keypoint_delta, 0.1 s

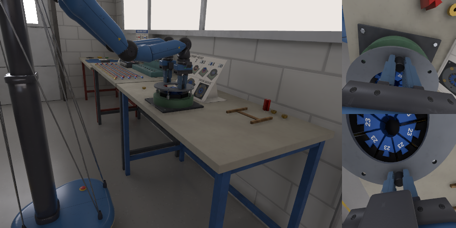R 73 272 1211, 0 100 0, 89 0 47, 20. L -12 272 1372, 0 100 -1, 89 0 46, 19. Base. Camera 402, 1 34 94, 100 -4 0

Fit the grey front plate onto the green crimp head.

R499501500508501505491501495 L500502499490500497507500506 B500500500
